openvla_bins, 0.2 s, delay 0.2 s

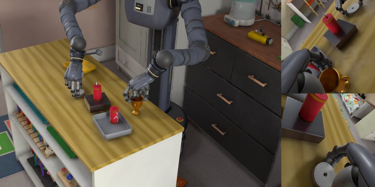R -293 -11 1768, -3 85 53, -11 53 -84, 52, tips 15 12 124, 24 81 125, 6 78 125, -10 40 66, -21 39 59. L -15 22 1618, -3 85 53, 99 -5 14, 49, tips 15 -16 124, 24 -80 125, 6 -80 125, -10 -41 66, -21 -39 59. Camera 960, 4 -84 -53

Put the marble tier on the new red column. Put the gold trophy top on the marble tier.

128 128 127 128 128 128 85 128 132 127 128 126 127 127 125 127 128 128 127 128 128 128 128 128 128 128 128 128 84 129 121 126 128 132 128 128 133 127 128 128 127 128 127 127
